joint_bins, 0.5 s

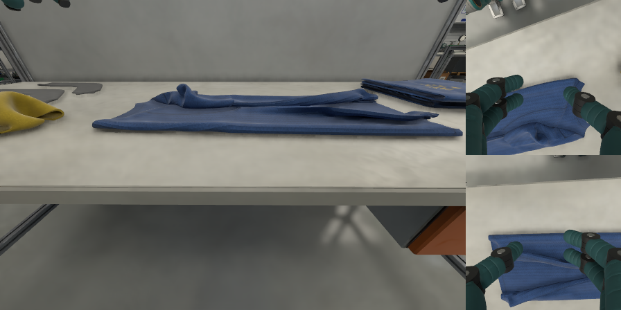R joints 101 85 -46 124 110 -105 -22, 399 -246 991, 0 -1 -100, 1 100 -1, 45, tips 0 -32 146, 12 30 147, -12 31 147. L joints 108 79 -54 122 -71 101 140, 412 206 986, 0 -1 -100, 37 93 -1, 44, tips 0 31 146, 12 -30 147, -12 -30 147. Torso joints 386. Base. Head 0 32. Camera 185 0 932, 85 0 -53, 0 -100 0

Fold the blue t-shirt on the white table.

128 128 128 128 128 128 128 91 128 128 128 128 128 128 128 128 128 123 111 129 106 114 135 47 90 128 128 128 128 128 128 128 128 128 128 128 128 128 128 128
